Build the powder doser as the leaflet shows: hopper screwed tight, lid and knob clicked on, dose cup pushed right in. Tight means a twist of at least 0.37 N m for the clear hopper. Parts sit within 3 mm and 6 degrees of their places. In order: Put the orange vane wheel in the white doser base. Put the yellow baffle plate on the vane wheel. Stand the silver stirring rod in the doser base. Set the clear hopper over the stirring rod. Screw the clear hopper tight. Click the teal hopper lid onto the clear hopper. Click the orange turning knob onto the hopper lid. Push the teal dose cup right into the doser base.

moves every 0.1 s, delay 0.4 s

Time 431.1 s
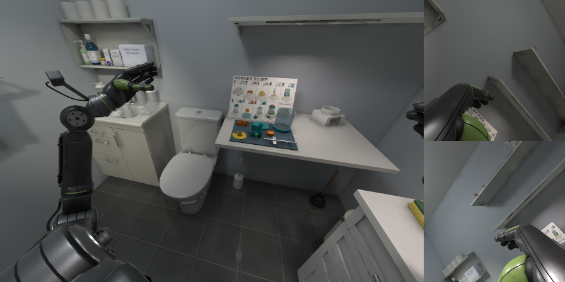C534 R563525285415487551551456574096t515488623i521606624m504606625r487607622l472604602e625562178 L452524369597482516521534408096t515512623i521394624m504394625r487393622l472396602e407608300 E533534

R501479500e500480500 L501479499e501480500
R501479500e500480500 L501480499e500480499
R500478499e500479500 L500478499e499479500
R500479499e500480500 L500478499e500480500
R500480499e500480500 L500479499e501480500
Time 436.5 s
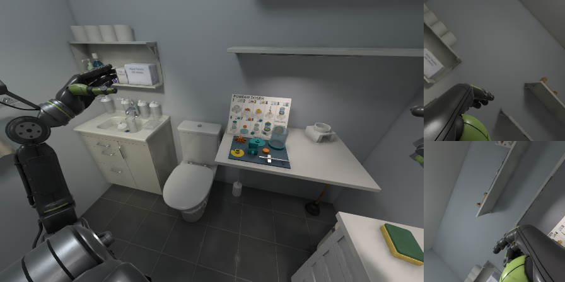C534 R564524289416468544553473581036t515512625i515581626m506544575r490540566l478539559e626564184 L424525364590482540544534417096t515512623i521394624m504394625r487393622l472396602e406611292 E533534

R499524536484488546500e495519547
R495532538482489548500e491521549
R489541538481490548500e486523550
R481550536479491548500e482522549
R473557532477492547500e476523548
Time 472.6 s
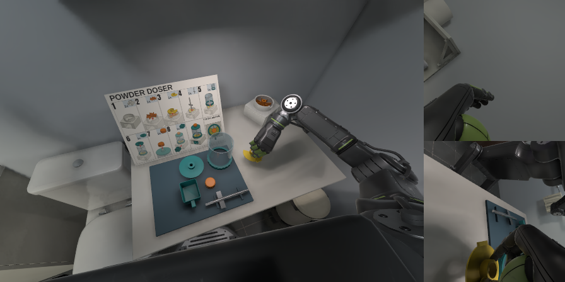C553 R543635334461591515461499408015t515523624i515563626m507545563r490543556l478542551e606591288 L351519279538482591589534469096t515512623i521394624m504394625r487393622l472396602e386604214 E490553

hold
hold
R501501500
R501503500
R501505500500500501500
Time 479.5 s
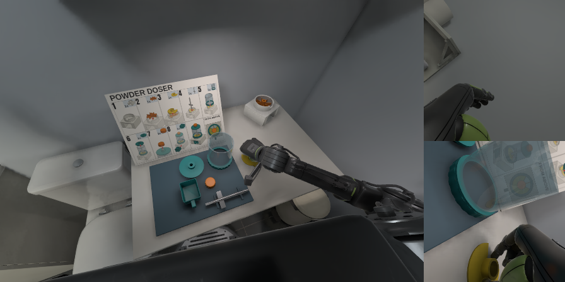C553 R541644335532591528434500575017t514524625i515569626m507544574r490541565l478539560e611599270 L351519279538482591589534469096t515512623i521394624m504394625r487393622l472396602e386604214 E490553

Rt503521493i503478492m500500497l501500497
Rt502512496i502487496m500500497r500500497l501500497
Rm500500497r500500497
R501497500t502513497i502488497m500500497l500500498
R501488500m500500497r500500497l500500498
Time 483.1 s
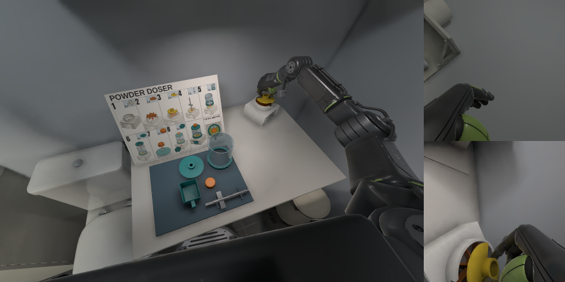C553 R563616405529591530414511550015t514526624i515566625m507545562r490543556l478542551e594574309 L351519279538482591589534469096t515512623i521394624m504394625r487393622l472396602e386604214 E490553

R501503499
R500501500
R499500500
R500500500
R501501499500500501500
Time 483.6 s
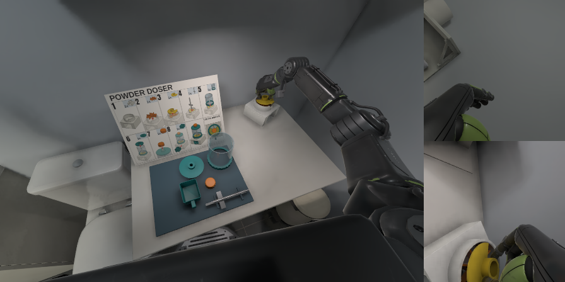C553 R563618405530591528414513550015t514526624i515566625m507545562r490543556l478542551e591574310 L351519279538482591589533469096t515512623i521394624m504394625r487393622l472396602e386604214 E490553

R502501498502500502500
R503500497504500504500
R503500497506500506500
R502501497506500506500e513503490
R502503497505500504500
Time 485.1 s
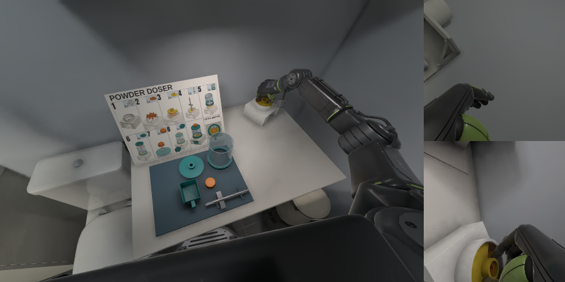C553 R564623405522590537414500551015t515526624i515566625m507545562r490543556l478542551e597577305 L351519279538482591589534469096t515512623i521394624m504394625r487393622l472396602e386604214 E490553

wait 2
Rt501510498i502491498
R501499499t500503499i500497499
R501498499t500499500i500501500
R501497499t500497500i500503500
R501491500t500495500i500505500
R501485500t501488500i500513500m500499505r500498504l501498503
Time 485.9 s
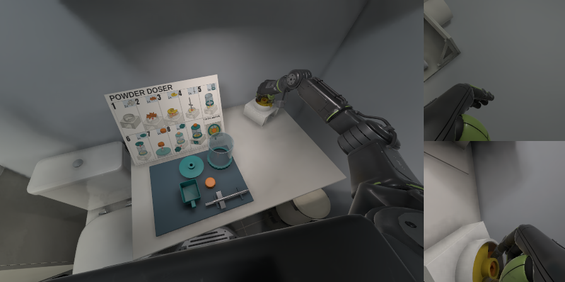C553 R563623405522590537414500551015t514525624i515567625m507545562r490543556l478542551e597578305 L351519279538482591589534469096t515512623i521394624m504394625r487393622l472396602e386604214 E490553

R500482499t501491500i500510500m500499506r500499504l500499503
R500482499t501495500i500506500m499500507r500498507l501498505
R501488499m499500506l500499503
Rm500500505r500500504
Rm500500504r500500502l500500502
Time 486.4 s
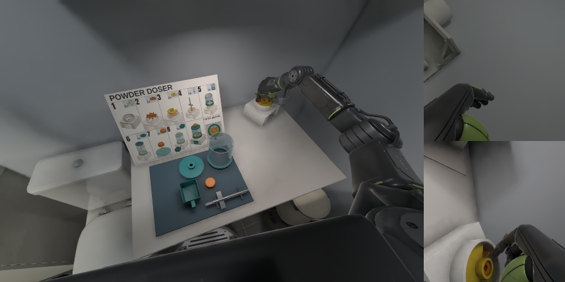C553 R564619405522590537414500551029t514517624i515577626m507544565r490541558l478541553e597576305 L351519279538482591589534469096t515512623i521394624m504394625r487393622l472396602e386604214 E490553

Rm500500502r500500502
hold
Rt500497501i501504501m500500505r500500501
Rt500489501i503512501m499505523l501499501
Rt500481500i505519500m499525542
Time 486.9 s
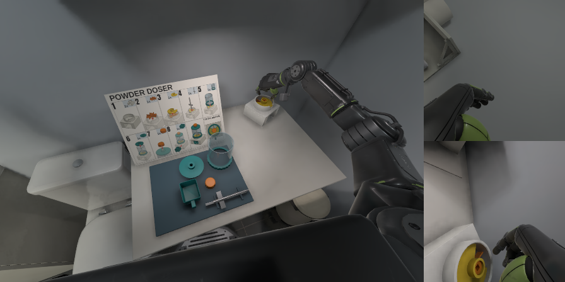C553 R564615405522590537414500551033t515514624i515580626m506544574r490540565l478540558e598575306 L351519279538482591589534469096t515512623i521394624m504394625r487393622l472396602e386604214 E490553

Rt500479498i506519498m499548542
Rt500484498i506514498m501551527l500500501
Rm502536508
Rm501520501
hold
Rm500504500
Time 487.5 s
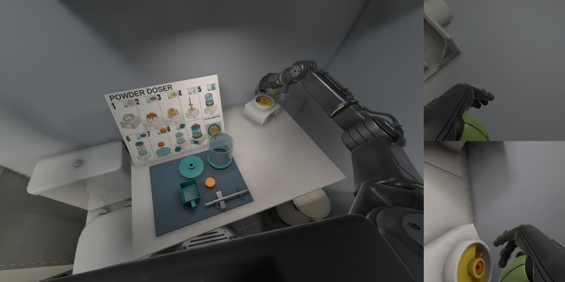C553 R564615405522590537414500551072t515496625i520599626m505567617r490540566l479539559e598575306 L351519279538482591589534469096t515512623i521394624m504394625r487393622l472396602e386604214 E490553

hold
hold
hold
hold
R494498491498502502500t500511502i500492502m500494500
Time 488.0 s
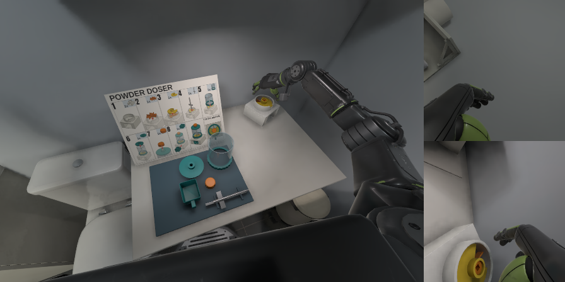C553 R564615405522590537414500551096t515488623i524606624m506606626r490540566l478539559e598575306 L351519279538482591589534469096t515512623i521394624m504394625r487393622l472396602e386604214 E490553

R487498481496505505500t500518502i500485501m500488500
R482498473494507507500t500516501i500486501m500488500
R477498467493508509500t500511500i500490500m500489500
R473497461492510511500t500511500i500490500m500488500
R470498457491511512500t500507500i500490500m500488500
R470498458490510512500t500506500i500490500m500488500
R473498462491509511500t500503500i500496500m500495500
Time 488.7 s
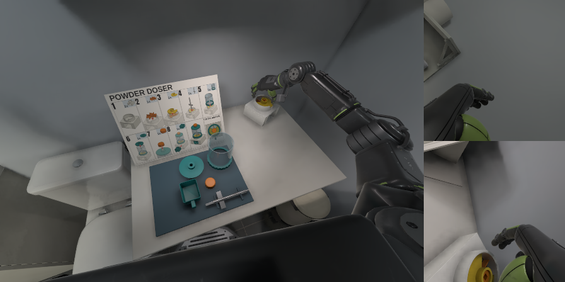C553 R558615398518593531417498556075t515503625i524592626m506596625r490540566l478539559e601575303 L351519279538482591589534469096t515512623i521394624m504394625r487393622l472396602e386604214 E490553

R478498468492508509500t500503500i500497500m500496500
R482499474494507507500t500499500m500499500
R486499480495505506500t500506499i500495499m500495499l501500499
R490499484496504505500t500502500i500499500m500499500l501500500
R495499491t500509499i500496499m500495499r500500499l500500499
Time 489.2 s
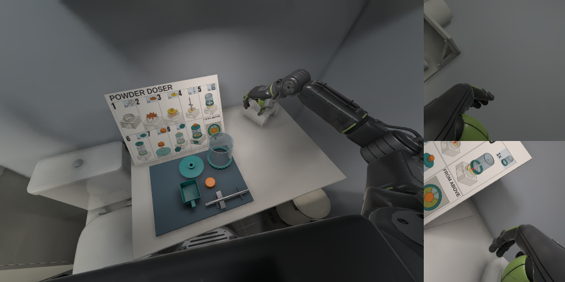C553 R543614376503599513429493570050t515514625i524578626m506579626r490540566l478539559e607577296 L351519279538482591589534469096t515512623i521394624m504394625r487393622l472396602e386604214 E490553

Rt500499500i500502500m500501500r500500501l500500501
R501499499
Rr500500501
B499500500
B492499499
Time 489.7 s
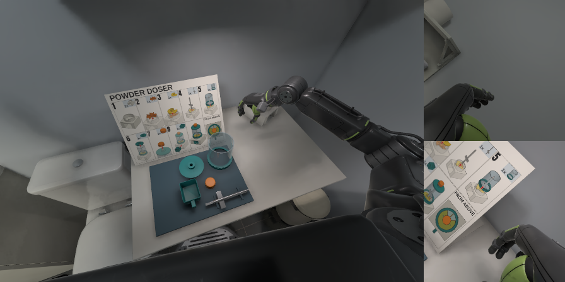C553 R535614366494600505437492577041t515519624i524575625m506575625r490540565l479539559e609579294 L351519279538482591589533469096t515512623i521394624m504394625r487393622l472396602e386604214 E490553

B478498498
B462498496
B451497495
B446496495
B447496495
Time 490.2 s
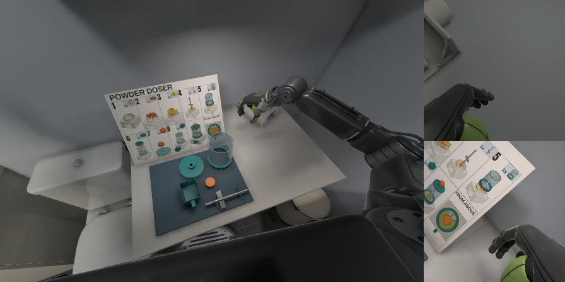C554 R536615365494600505437493577045t515517624i524577625m506576625r490540566l479539560e609578292 L351519279538483591589533469096t515512623i521394624m504394625r487393622l472396602e387604213 E490553

B454497496
B465498497
B480499498
hold
hold
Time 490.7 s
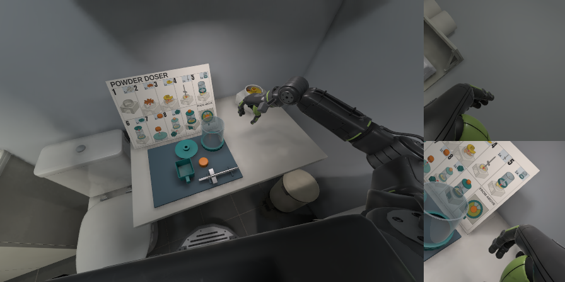C553 R536613366494600506437492577045t515517624i524577625m506577625r490540566l479539560e609578295 L351518278538482591589534469096t515512623i521394624m504394625r487393622l472396602e386604215 E490553

hold
hold
hold
hold
R501498498
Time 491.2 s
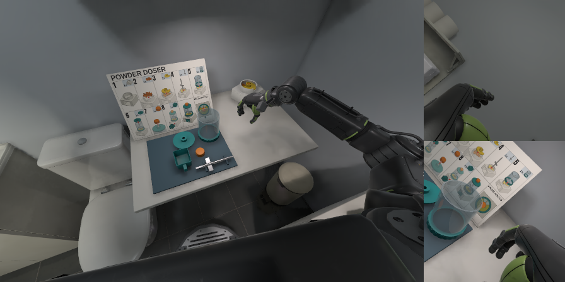C553 R535614367494600505437492577045t515517624i524577625m506577625r490540566l479539560e609579295 L350519280538482591589533469096t515512623i521394624m504394625r487393622l472396602e386604215 E490553

hold
hold
hold
R494501491495502500500
R487504481489504500500
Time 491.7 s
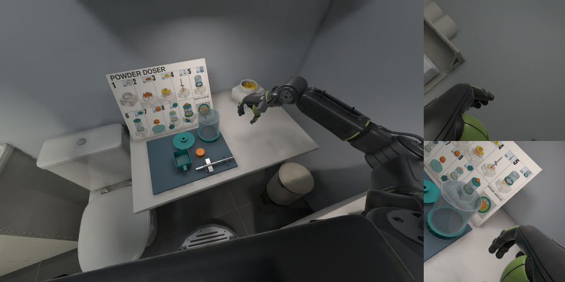C553 R535614366494600505437492577045t515517624i524577625m506577625r490540566l479539560e609578294 L351519279538482591589534469096t515512623i521394624m504394625r487393622l472396602e386604214 E490553

R480507473484505501500
R475508468481506502500
R471510462482509505500
R469512456486512509500
R471513455494514513500
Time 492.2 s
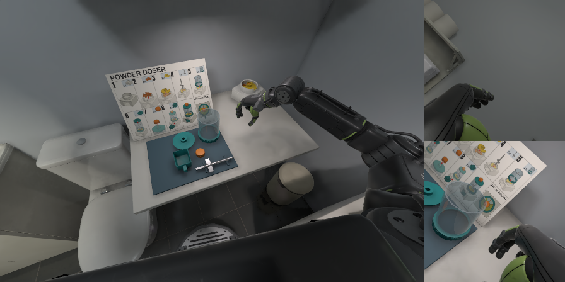C553 R533615362494600497439498579045t515517624i524577625m506577625r490540566l479539560e607579295 L351519279538482591589534469096t515512623i521394624m504394625r487393622l472396602e386604214 E490553

R474511458501514515500
R479510465504512514500
R483510472504510512500
R489511481503507509500
R493512489502504505500
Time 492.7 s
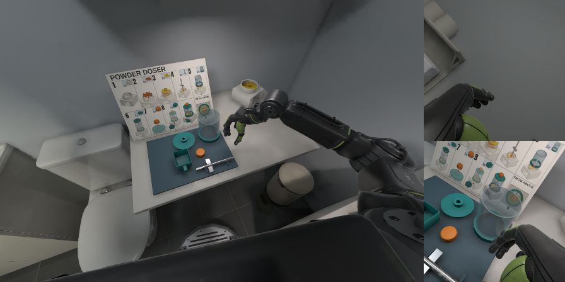C553 R517621340478594474453513587045t515517624i524577625m506577625r490540566l479539560e605586293 L351519279538482591589533469096t515512623i521394624m504394625r487393622l472396602e386604214 E490553

R498509496501502502500
R500503499
hold
hold
R499508499t500505500i500495500m500495500
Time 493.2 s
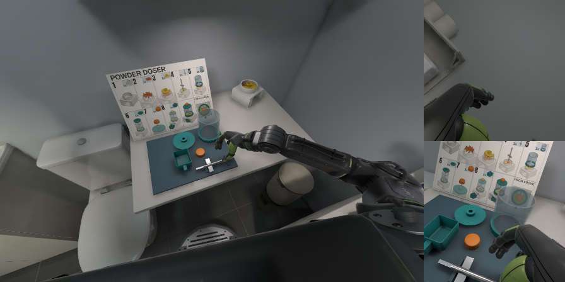C553 R508627328458589485466500594045t515517624i524577625m506577625r490540566l479539560e608594283 L351519279538482591589534469096t515512623i521394624m504394625r487393622l472396602e386604214 E490553

R497516498500499500500
R497520497t500505500i500495500
R498519498500499500500t500504500i500495500m500495500
R499516499t500503500i500495500
R499512499t500503500i500495500m500496500
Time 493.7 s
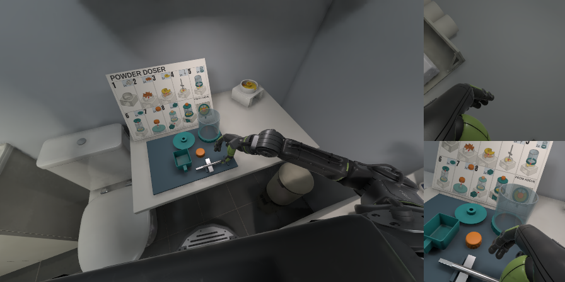C553 R507631327457589485467500594040t515519624i524574625m506574625r490540566l479539560e607595283 L351519279538482591589534469096t515512623i521394624m504394625r487393622l472396602e386604214 E490553

R499510499t500504500i500495500m500495500
R500508499t500504500i500495500
Rt500504500i500495500m500495500
Rt500504500i500495500m500495500
Rt500504500i500495500m500495500
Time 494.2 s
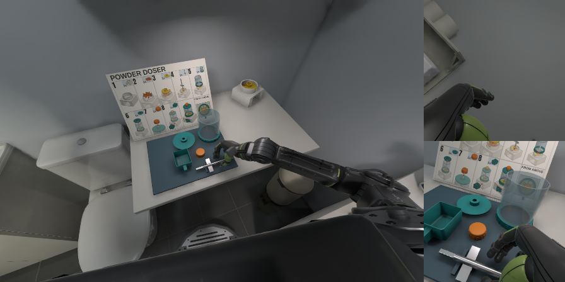C553 R505639327458589484466500594027t515525624i524567625m506567625r490540566l479539560e605599280 L351519279538482591589533469096t515512623i521394624m504394625r487393622l472396602e386604214 E490553

Rt500504500i500495500m500495500
Rt499504500i500495500m500495500
Rt499504500i500494500m500495500
Rt499500500i500497500m500495500
Rt500504499i499498499m500499499
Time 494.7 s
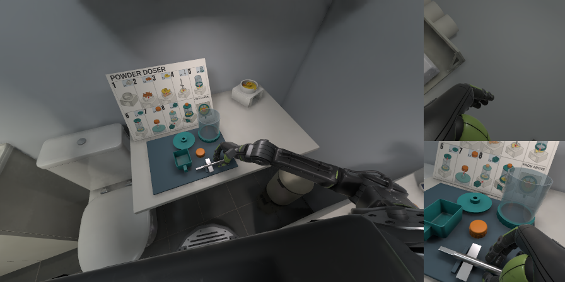C553 R505641327457589484466500594013t516531624i524559626m506560625r490540566l479539560e605600280 L351519279538482591589533469096t515512623i521394624m504394625r487393622l472396602e386604214 E490553

Rt501509497i499497498m500498498r500500498l500501498
Rt502515495i499495497m500496497r500500497l501500497
Ri499494498r500500497l501500497
Rt501513496m500494497r500500497l501500497
Ri498493498r500500497
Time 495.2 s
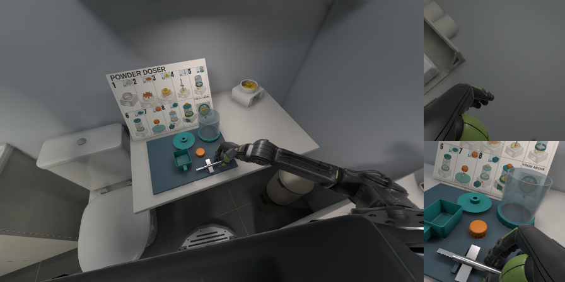C553 R505641327457589484466500594009t515532625i524555626m506556625r490540566l479539560e605600280 L351519279538482591589533469096t515512623i521394624m504394625r487393622l472396602e386604214 E490553

Rr500500497l500500498
R501498500r500500497l500500498
R503489501501500498500
R507478504503499495500r500501497l500501498
R515470510507498488500e504482517
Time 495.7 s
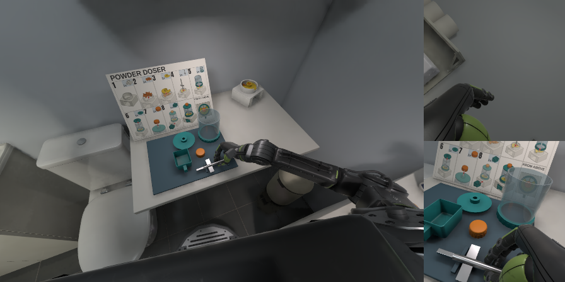C553 R505641327458589484466500594007t515534624i524555626m507556625r490540561l479539555e605600280 L351519279538482591589533469096t515512623i521394624m504394625r487393622l472396602e386604214 E490553

R522466516510497481500
R529463520513496476500m499494497r499501498l500501499
R532462522515495473500
R533462523516495472500
R533463523516495471500r500502499l500501499
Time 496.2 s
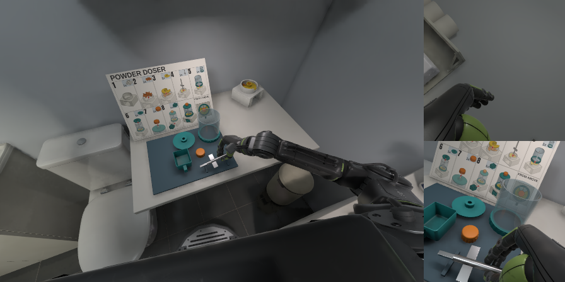C553 R510632330470595491464498593007t515534624i523555626m507556625r490541558l479540553e606596284 L351519279538482591589533469096t515512623i521394624m504394625r487393622l472396602e386604214 E490553

R532465521515496473500
R528469518513496476500
R524475515511497480500
R520480513509498483500
R516484510507498487500
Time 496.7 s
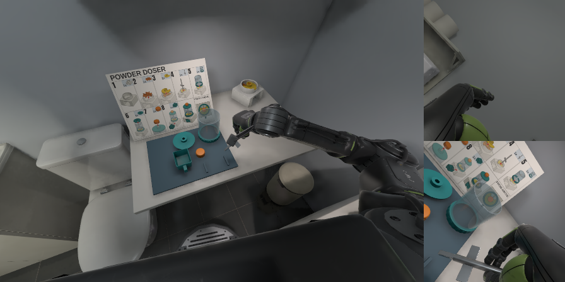C553 R529612343519596519453492588006t515534624i523555626m506556625r490543556l478542551e605584295 L351519279538482591589533469096t515512623i521394624m504394625r487393622l472396602e386604214 E490553

R512487508505498491500
R507493503503499495500
R503497500
hold
hold
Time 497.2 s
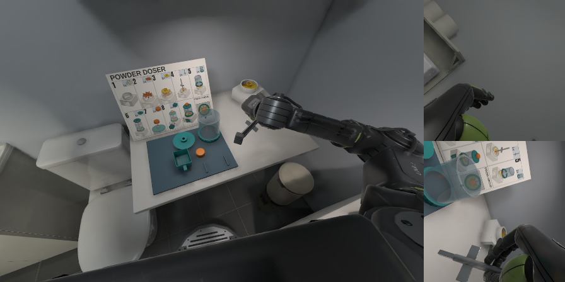C553 R541600352547581536447493584006t515534624i523555626m506556625r490543556l478542551e605577299 L351519279538482591589533469096t515512623i521394624m504394625r487393622l472396602e386604214 E490553

hold
hold
R501500499
hold
R501500499
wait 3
B502500500
B510499500
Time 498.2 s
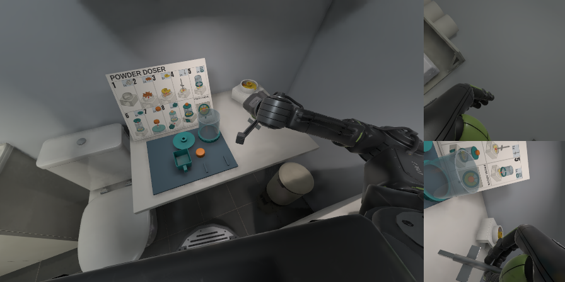C553 R542599352549579538446493584006t515534624i523555626m506556625r490543556l478542551e605576299 L351519279538482591589533469096t515512623i521394624m504394625r487393622l472396602e386604214 E490553

B520497500
B531496500
B540495500
B548494500
B553493500
B556493499
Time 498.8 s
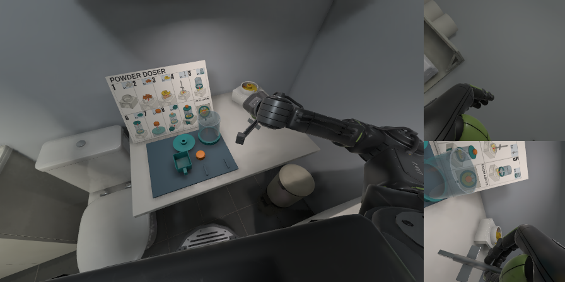C553 R541599353549579538446493584006t515534624i523555626m506556625r490543556l478542551e605576299 L351518279538482591589534469096t515512623i521394624m504394625r487393622l472396602e386604214 E490553

B557493499
B557493500
B554493500
B550493500
B543494500
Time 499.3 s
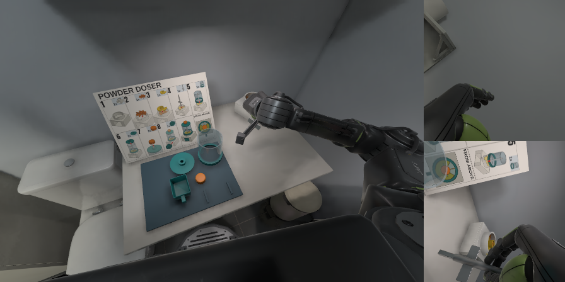C553 R541599352549579538446493584006t515534624i523555626m506556625r490543556l478542551e605576296 L351519279538482591589534469096t515512623i521394624m504394625r487393622l472396602e386604211 E490553

B535495500
B526497500
B515498500
R500498497
hold
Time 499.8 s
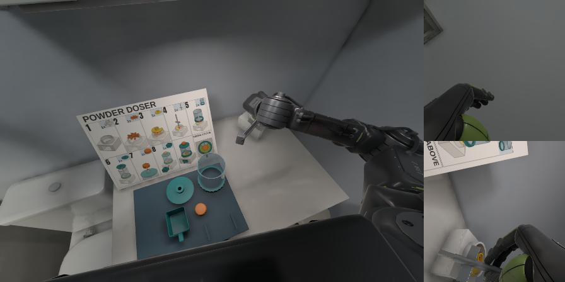C554 R542600352549579537446493584006t515534624i523555626m506556625r490543556l478542551e605576295 L351519278539483591589533469096t515512623i521394624m504394625r487393622l472396602e386604210 E490553

hold
hold
hold
hold
hold
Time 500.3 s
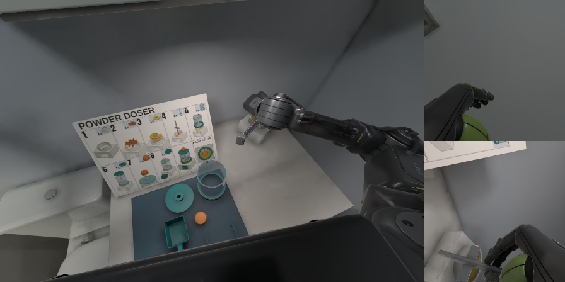C553 R542599352549579538446493584006t515534624i523555626m506556625r490543556l478542551e605576299 L351518278538482591589534469096t515512623i521394624m504394625r487393622l472396602e386604214 E490553

hold
Rt502512497i499493497m499494498
hold
R502499502501500499500
R505497508502499496500
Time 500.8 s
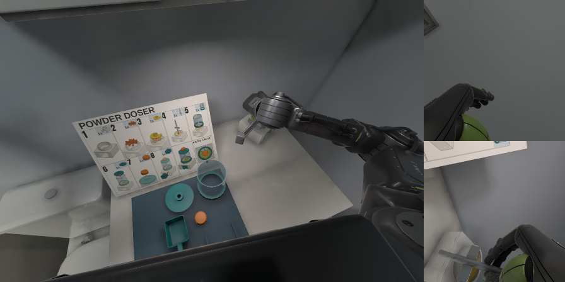C553 R541599352549579538446493584006t515534624i523555626m506556625r490543556l478542551e605576299 L351519279538483591589533469096t515512623i521394624m504394625r487393622l472396602e386604214 E490553

R508494515504499493500t500511497i499496499m500493497
R512491522506499491500t498507498i500498500m500494497
R514490527507498489500t498506498i500499500
R516490530507498487500t497507498
R516491529507498487500t497508497i499498499
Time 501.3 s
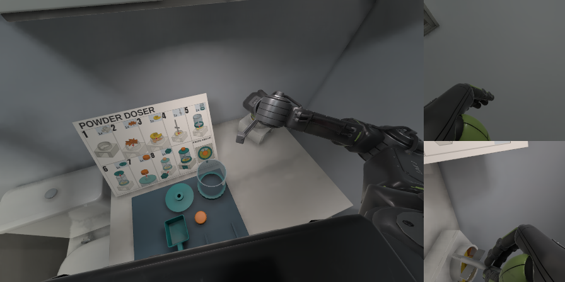C553 R543598355551576540445494583002t517536624i523552624m505556625r490543556l478542551e605576299 L351519279538482591589533469096t515512623i521394624m504394625r487393622l472396602e386604214 E490553

R514493525507498489500t498510497m500493497
R511498519506498492500t498511496
R507504511504499495500t498508497i500499500m500494497
R504507504501499497500t497507498
R502505500
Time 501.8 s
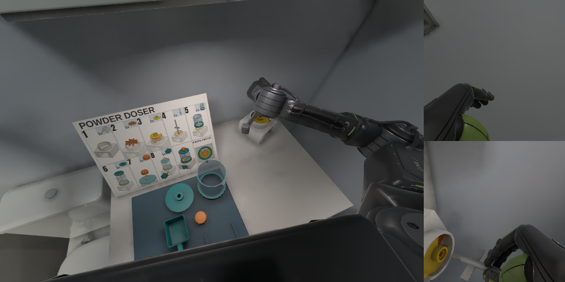C553 R550593370565558550442496581003t516536624i523551624m505555625r490543556l478542551e604574301 L351519279538482591589533469096t515512623i521394624m504394625r487393622l472396602e386604214 E490553

Ri500501500
Ri500501500
hold
hold
hold
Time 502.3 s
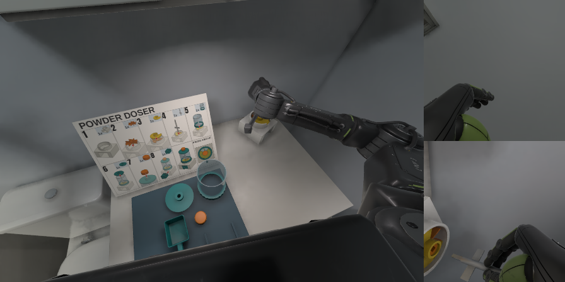C553 R553595375568551553440497580003t516535624i523551625m506555625r490543556l478542551e604574300 L351519279538482591589533469096t515512623i521394624m504394625r487393622l472396602e386604214 E490553

R501498499501500500500
hold
Rt497508497
hold
Rm500493497
Rt496508497
R501498499499496500500
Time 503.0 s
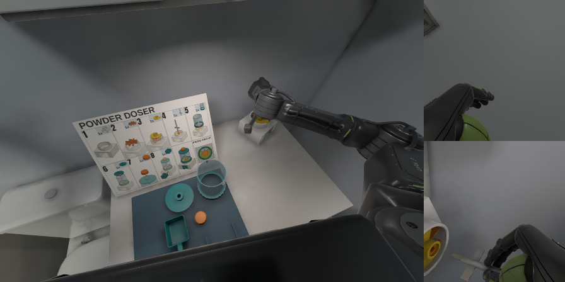C553 R553595375568550553440496580003t516536624i523552624m506556625r490543556l478542551e605574300 L351519279538482591589533469096t515512623i521394624m504394625r487393622l472396602e386604214 E490553

R502498498497490499500
R504497498495484499500
R504497497493480498500
R504497497492475498500t497510497i500499500m500492496
R505498497491471498500t498511496m500491495
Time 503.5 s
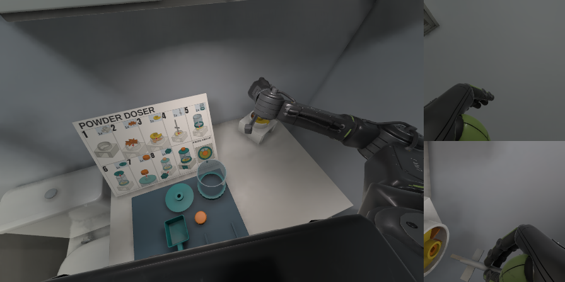C553 R552595375567551555438497578003t515536624i523552624m506556626r490543556l478542551e605574300 L351519279538482591589533469096t515512623i521394624m504394625r487393622l472396602e386604214 E490553

R506497498491470498500
R505497498491470498500
R505497499491472498500
R505496499491473498500
R505497500491472497500
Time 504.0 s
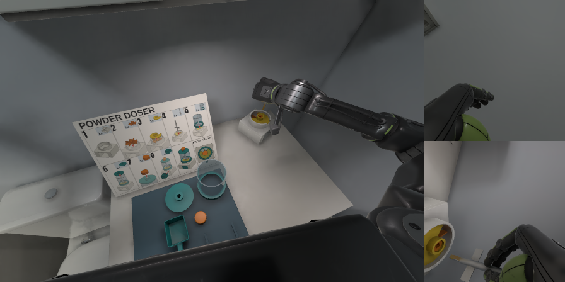C553 R553594375543556570412508547003t515536624i523551625m506556625r490543556l478542551e617565289 L351519279538482591589534469096t515512623i521394624m504394625r487393622l472396602e386604214 E490553

R504497500491471497500
R502498500491470498500
R502499500491471498500
R501500500493474498500e485501521
R501501500494479499500
